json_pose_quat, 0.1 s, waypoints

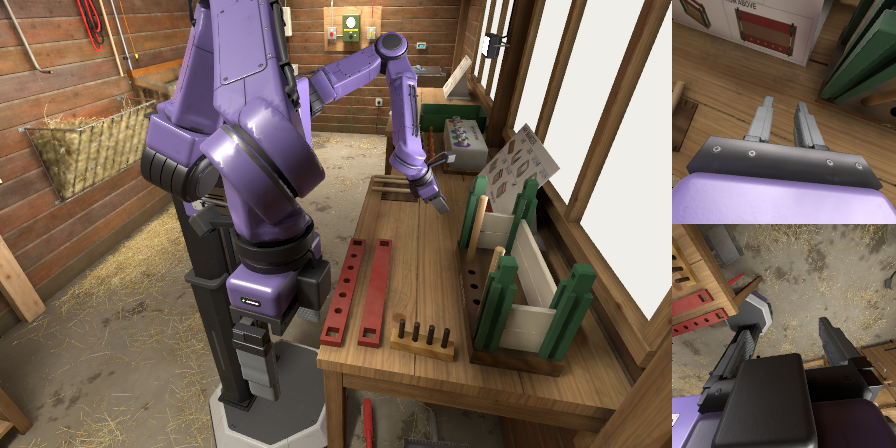R 366 -460 328, 0 0 -100, 0 -100 0, 94. L 482 278 133, 48 38 -79, 35 -91 -23, 32. Base. Camera 505 -680 638, -30 80 -53, 94 34 -2
{"right": {"position": [0.366, -0.460, 0.328], "rotation": [0.001, -1.000, 0.000, 0.000], "gripper": 0.094}, "left": {"position": [0.482, 0.278, 0.133], "rotation": [0.165, -0.935, -0.135, -0.283], "gripper": 0.032}, "base": [0.000, 0.000, 0.000]}

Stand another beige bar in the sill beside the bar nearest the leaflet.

{"right": {"position": [0.367, -0.458, 0.327], "rotation": [0.000, -1.000, -0.001, 0.000]}, "left": {"position": [0.443, 0.371, 0.114], "rotation": [0.127, -0.984, -0.082, -0.090]}, "base": [0.000, 0.000, 0.001]}
